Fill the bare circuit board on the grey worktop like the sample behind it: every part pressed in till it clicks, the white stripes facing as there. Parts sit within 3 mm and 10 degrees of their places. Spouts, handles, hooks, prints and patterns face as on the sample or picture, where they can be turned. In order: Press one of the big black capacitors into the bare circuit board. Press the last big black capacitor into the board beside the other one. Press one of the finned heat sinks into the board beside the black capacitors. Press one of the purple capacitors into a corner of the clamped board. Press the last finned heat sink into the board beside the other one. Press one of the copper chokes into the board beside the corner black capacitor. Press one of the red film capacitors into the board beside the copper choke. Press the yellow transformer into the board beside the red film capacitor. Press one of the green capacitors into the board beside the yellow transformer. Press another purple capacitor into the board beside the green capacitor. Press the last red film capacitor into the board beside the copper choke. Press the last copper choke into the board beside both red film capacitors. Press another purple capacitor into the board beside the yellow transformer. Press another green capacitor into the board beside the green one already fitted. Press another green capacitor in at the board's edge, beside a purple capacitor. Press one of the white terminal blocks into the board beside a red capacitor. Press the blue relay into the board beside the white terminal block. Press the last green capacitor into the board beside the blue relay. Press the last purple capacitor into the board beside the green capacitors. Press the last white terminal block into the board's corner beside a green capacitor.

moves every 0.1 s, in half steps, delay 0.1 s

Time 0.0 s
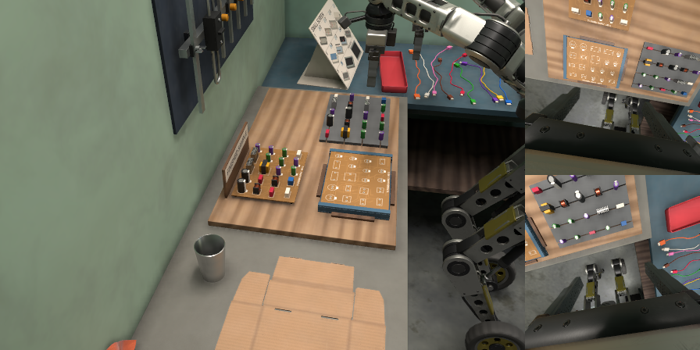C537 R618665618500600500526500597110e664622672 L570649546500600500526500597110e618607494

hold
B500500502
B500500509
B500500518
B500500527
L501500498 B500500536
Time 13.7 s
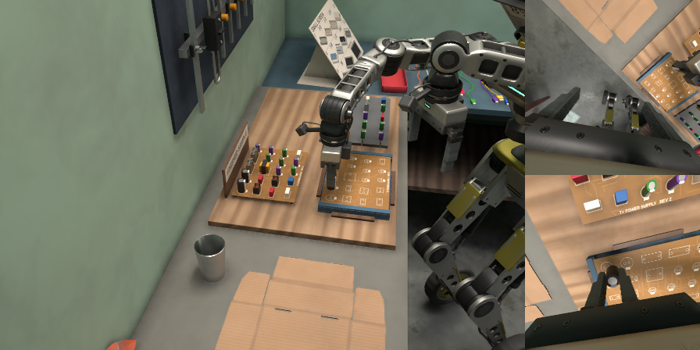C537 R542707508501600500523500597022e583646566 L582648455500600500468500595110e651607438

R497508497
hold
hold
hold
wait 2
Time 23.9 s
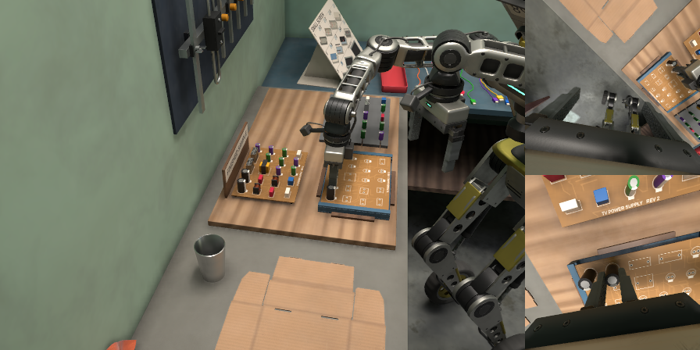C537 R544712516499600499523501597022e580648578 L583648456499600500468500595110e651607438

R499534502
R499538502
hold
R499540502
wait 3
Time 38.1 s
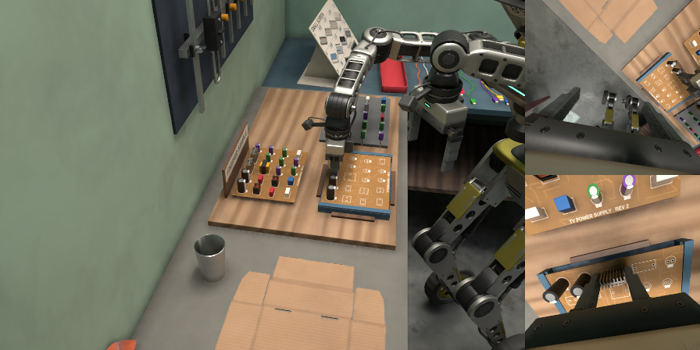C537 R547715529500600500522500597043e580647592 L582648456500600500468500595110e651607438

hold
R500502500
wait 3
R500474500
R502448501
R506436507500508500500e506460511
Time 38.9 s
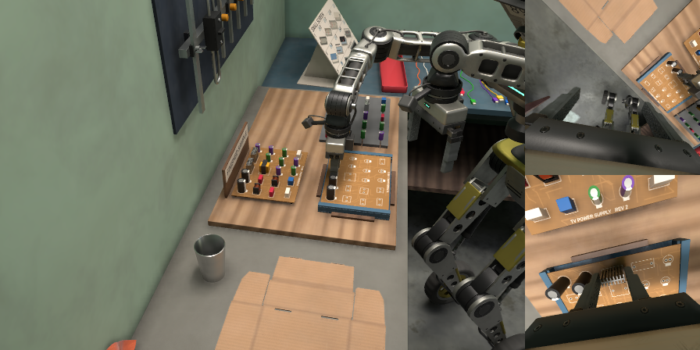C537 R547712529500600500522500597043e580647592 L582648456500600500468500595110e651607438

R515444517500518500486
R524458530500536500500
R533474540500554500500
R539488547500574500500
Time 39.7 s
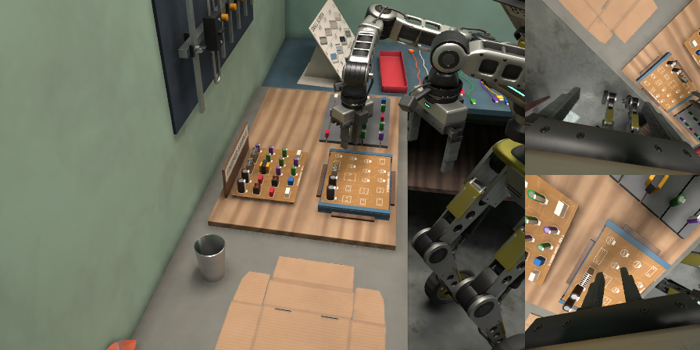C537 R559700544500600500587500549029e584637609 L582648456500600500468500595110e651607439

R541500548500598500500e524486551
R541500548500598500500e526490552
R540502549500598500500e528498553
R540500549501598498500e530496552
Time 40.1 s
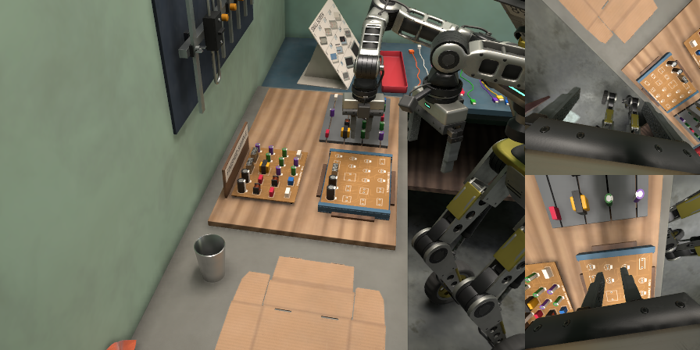C537 R568700554500600500598500480029e589634621 L582648456500600500468500595110e651607438

R541500548501598498500
R541500548500598500500
R541500548500598500500
R540500549500598500500
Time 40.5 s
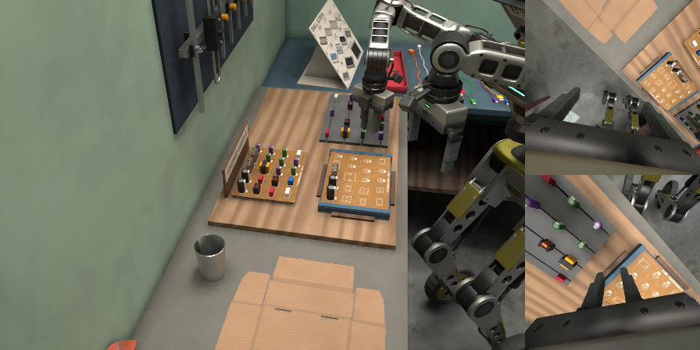C537 R577700564500600500561500421029e596635632 L582648456500600500468500595110e651607438

R540502549501598498500e541510548
R539508547501588498500
R538516544501574498500
R532530537500552500500
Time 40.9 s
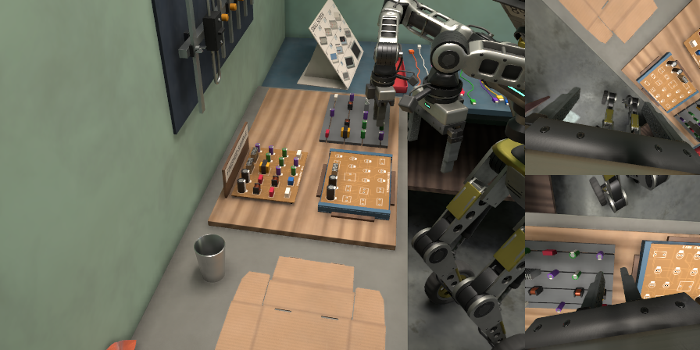C537 R585701574500600500499500400029e605638642 L582648456500600500468500595110e651607438

R523542527500532500500
R513546514500516500500
R504544506
R500526500
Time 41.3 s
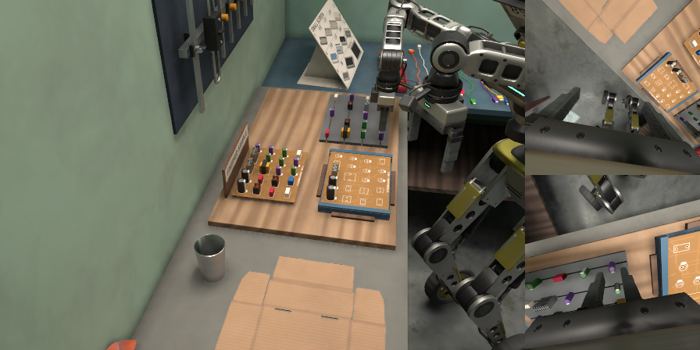C537 R589711579500600499477499403029e610644648 L582648456500600500468500595110e651607439

hold
R500500500
R500500500
R500504500
R500516500
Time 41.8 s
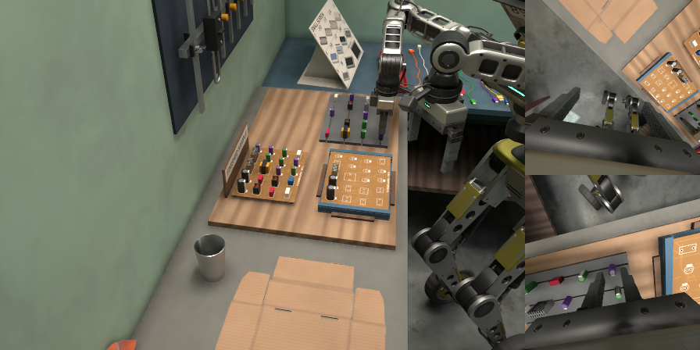C537 R589712579500600499478499403029e610645648 L582648456500600500468500595110e651607439

R500530500
R499532502
R500524500
R500512500
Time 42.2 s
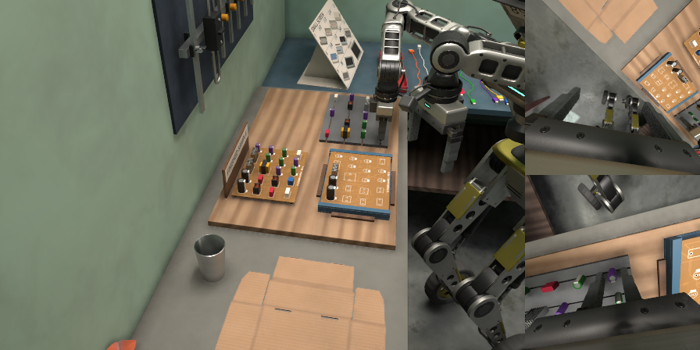C537 R589718580500600499478499403029e609646647 L582648456500600500468500595110e651607439

R500504500
hold
R500500500500500500471
R500500500
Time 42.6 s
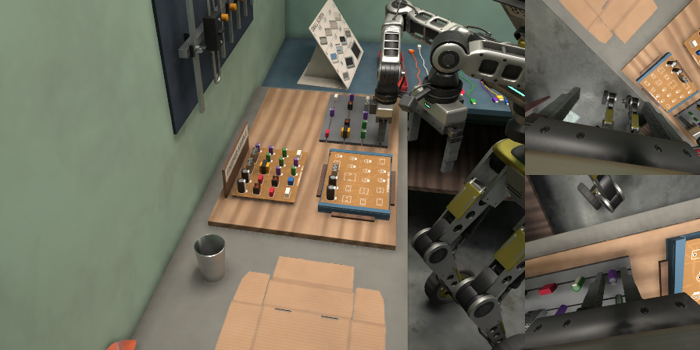C537 R589719580500600499478499403029e608646647 L582648456500600500468500595110e651607439

hold
hold
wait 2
R498484499500498500500
R496468498500494500500
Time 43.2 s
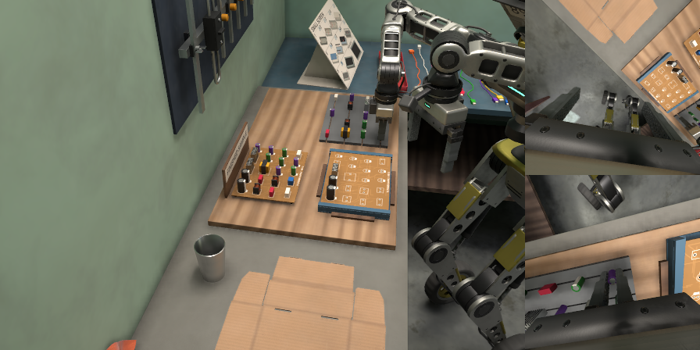C537 R589718580500600500478500402013e608646647 L582648456500600500468500595110e651607439

R490462494500480500500
R482466486500464500500
R475476481503444499500
R470484479500428500500
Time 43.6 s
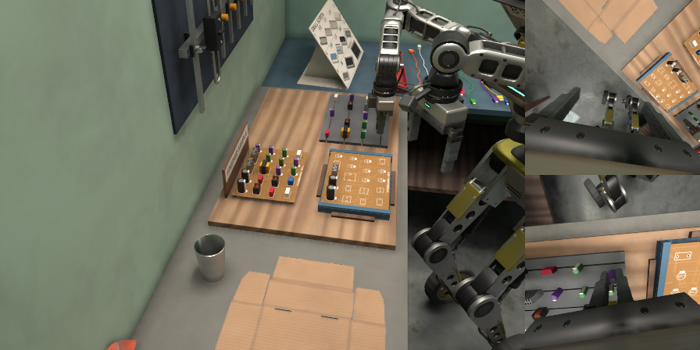C537 R587711578500600500497500400013e608644646 L582648456500600500468500595110e651607439

R468492478500416500500
R466494477500410500500
R465498474500408500500
R465500474499408502500e475492472
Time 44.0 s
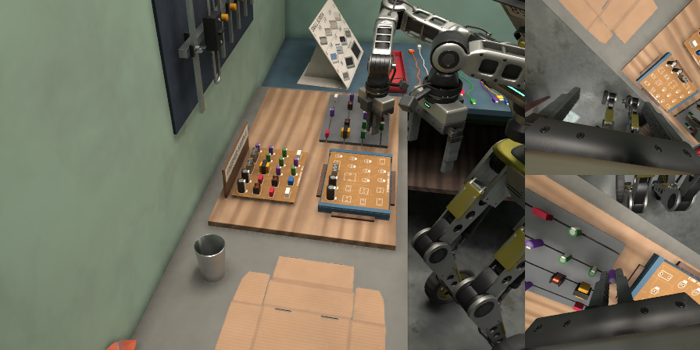C537 R580709573500600500556500417013e602642641 L582648456500600500468500595110e651607439

R466500477499406502500e479488474
R466500477500406500500
R466500477500406500500
R465500474500406500500
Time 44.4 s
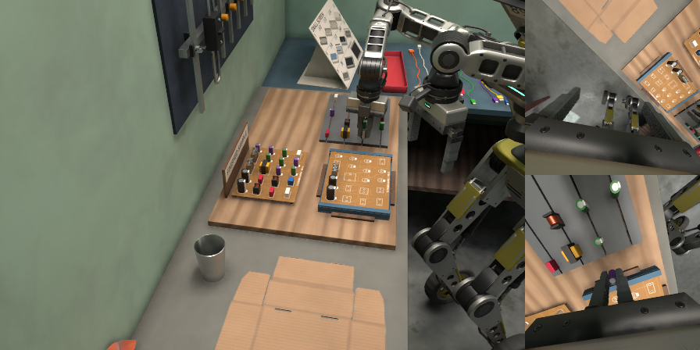C537 R571709567500600500598500479013e596640633 L582649456500600500468500595110e651607438

R465500474500406500500
R467500475500408500500e480496470
R466500477500408500500e482496471
R466500477500406500500e483502473
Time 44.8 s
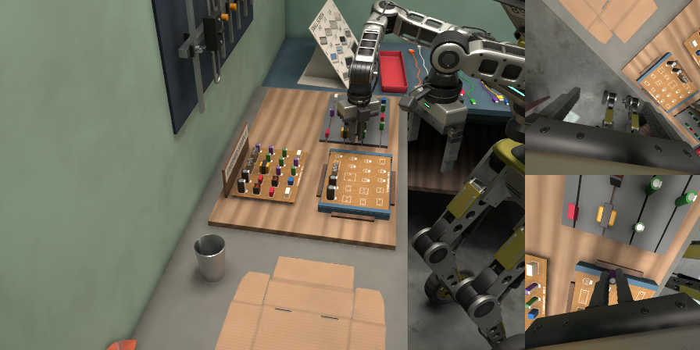C537 R565709562500600500593500537013e592640628 L582648456500600500468500595110e651607438

R466502477500406500500e482506471
R464502476499410502500e484502471
R467504475500422500500
R469508476500436500500
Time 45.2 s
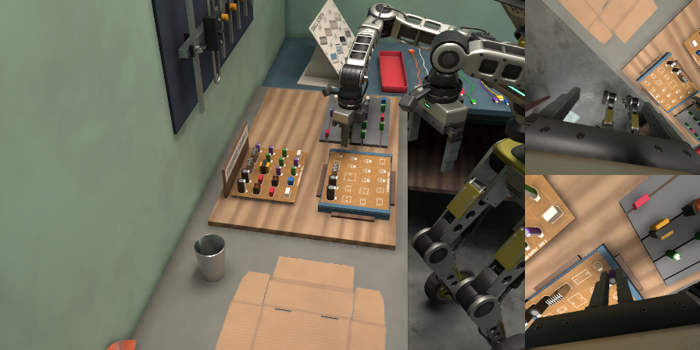C537 R558710557500600500551500586013e589641622 L582648456500600500468500595110e651607438

R474516480500454500500
R479520487499472502500
R490512494499486502500
R496504498
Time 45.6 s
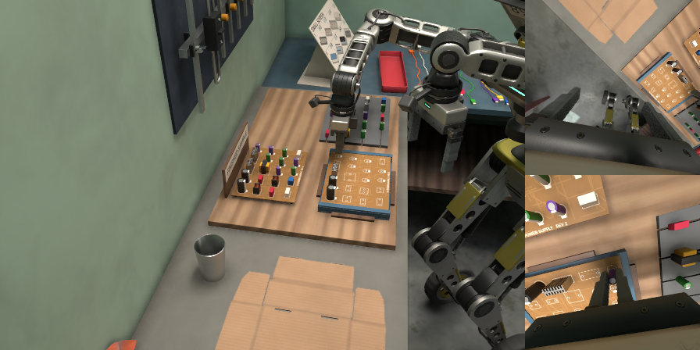C537 R553713554500600500523500597013e585643616 L582648456500600500468500595110e651607438

hold
hold
R500506500
R500512500
R500520500501500498500
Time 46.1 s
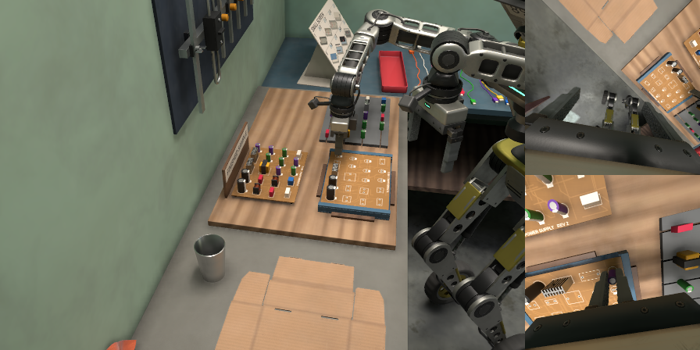C537 R553714553499600500522500597013e585643616 L582648456500600500468500595110e651607438

R500526500
R500536500
R500544500
R502538501
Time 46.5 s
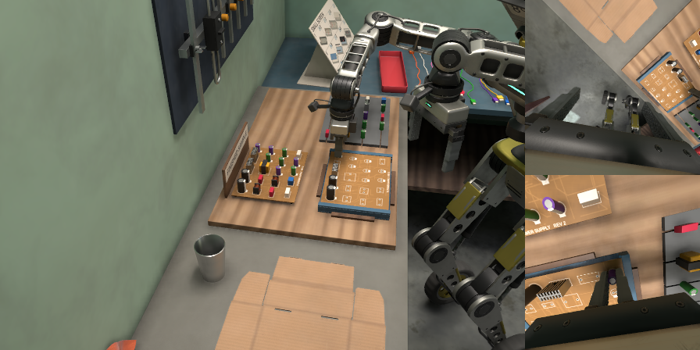C537 R553715553499600500523500597014e585644616 L583648456499600500468500595110e651607438

hold
hold
R500520500
R500506500
R500504500
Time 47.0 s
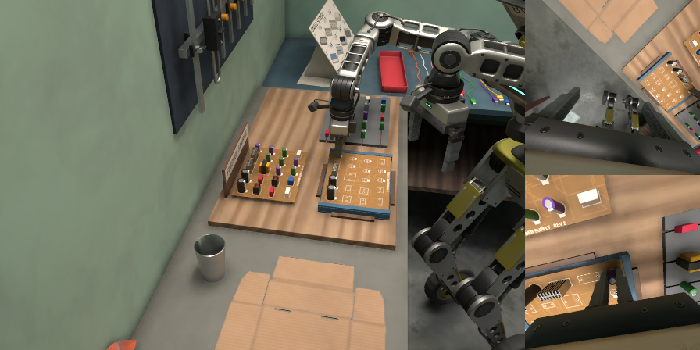C537 R553715553500600500522500597013e585645616 L583649456500600500468500595110e651607438

R500502500500500500510
R500502500500500500508
hold
hold
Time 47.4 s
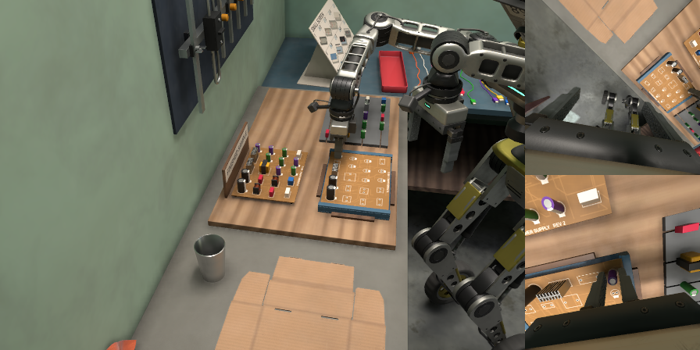C537 R553716553500600500522500597021e585645616 L582648456500600500468500595110e651607438

hold
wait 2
R500472500
R502444505
R513436527e519470532
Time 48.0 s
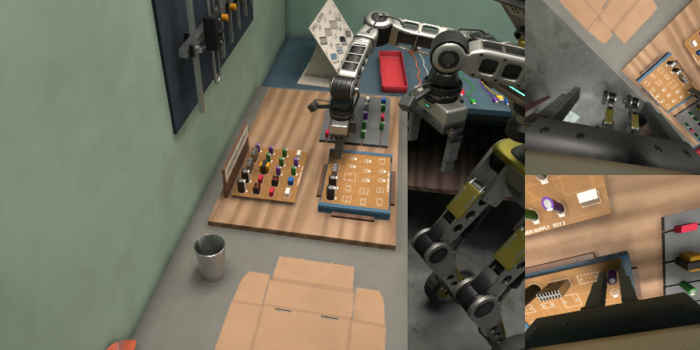C537 R553714554500600500522500597021e585644616 L582648456500600500468500595110e651607438

R525448554500500500530e531474554
R536468580
R544486597
R547498604
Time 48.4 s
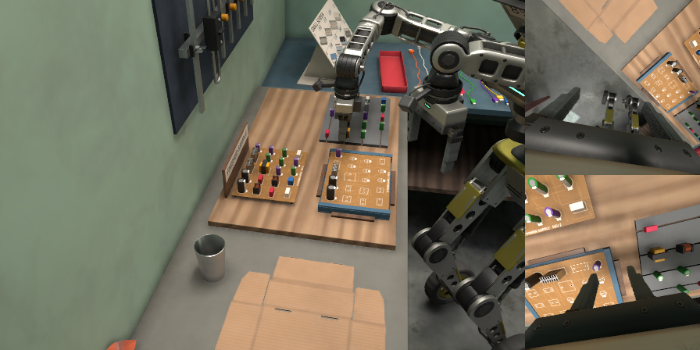C537 R557703564500600500522500597051e591639627 L582648456500600500468500595110e651607438

R548500603
R547502604
R547500604
R547500604
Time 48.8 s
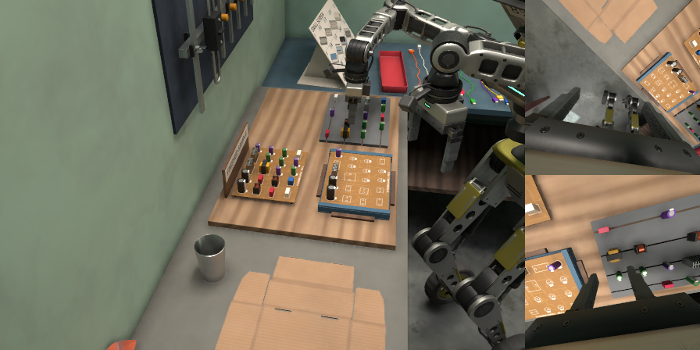C537 R567702586500600500522500597051e607645646 L582648456500600500468500595110e651607438

R548500603
R547502604
R547502604
R544512597e598548524
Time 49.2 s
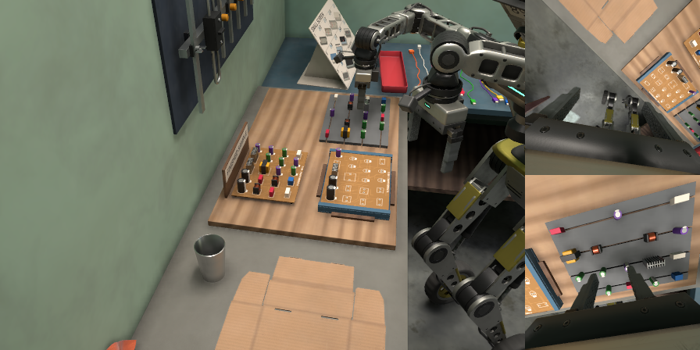C537 R577703608500600500522500597051e629654659 L582648456500600500468500595110e651607438

R538524585e584548512
R526536557e559530505
R512538529e532512502
R502526510
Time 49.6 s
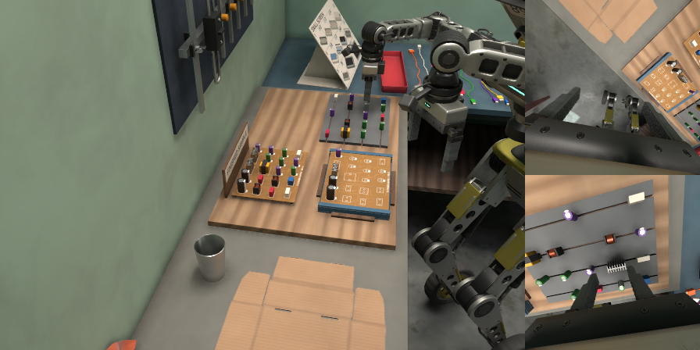C537 R585707625500600500522501597051e647663662 L582648456500600500468500595110e651607438

hold
R500500500
hold
hold
hold
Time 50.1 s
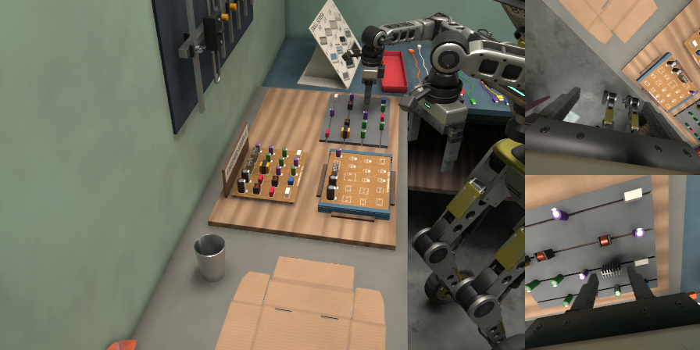C537 R586710626500600500522500597051e648664662 L582648456500600500468500595110e651607438

R501516498
R501532498
R501534498
R498524499
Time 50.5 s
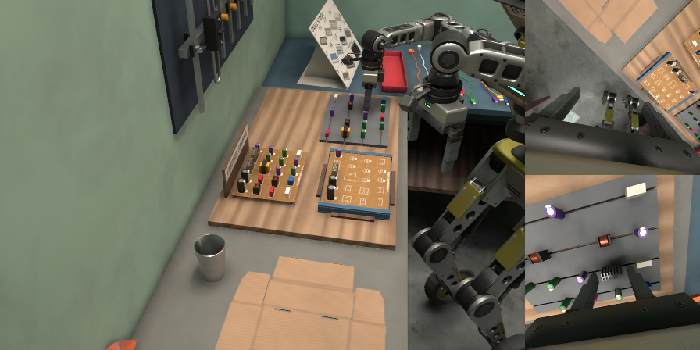C537 R586714626500600500522500597051e648663662 L582648456500600500468500595110e651607438

R500514500
hold
R500500500
R500498500500500500460
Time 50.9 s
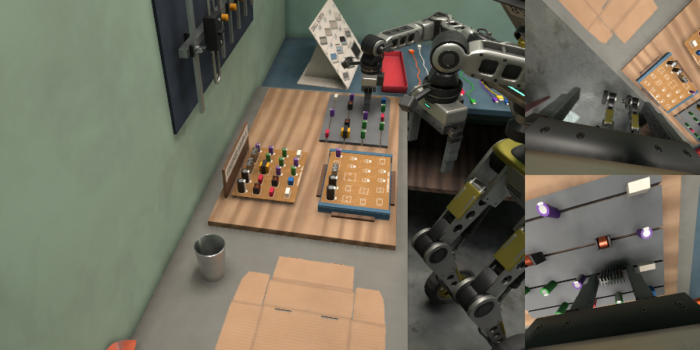C537 R586717626500600500522500597051e648663662 L582648456500600500468500595110e651607438

R500500500500500500460
R500500500500500500463
hold
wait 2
R500470500
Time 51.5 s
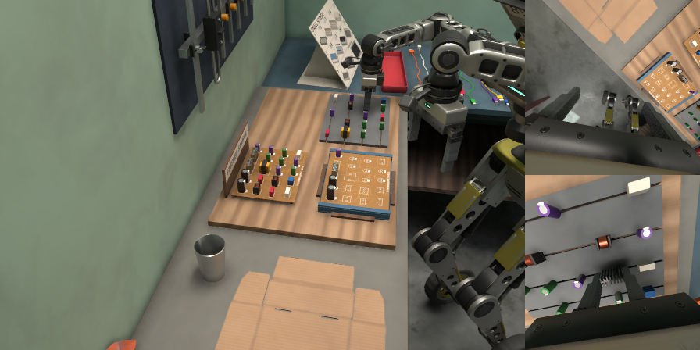C537 R586717626500600500522500597036e648663662 L582648456500600500468500595110e651607438

R499440497
R495426487e477502497
R487430473
R476450444
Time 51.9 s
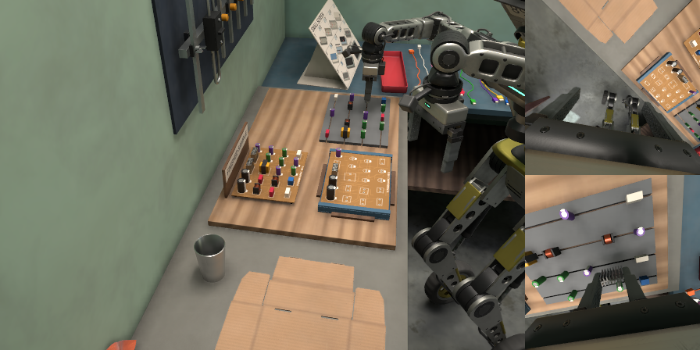C537 R585705624500600500522500597036e646663662 L582648456500600500468500595110e651607438

R463472417
R457490402
R456498397
R456500397
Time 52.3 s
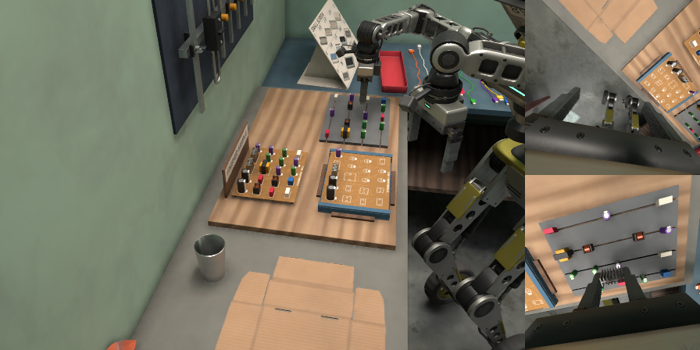C537 R577699607500600501522499597036e630655659 L582648456500600500468500595110e651607438

R456500397
R456500397
R456500397
R456500397e422464422
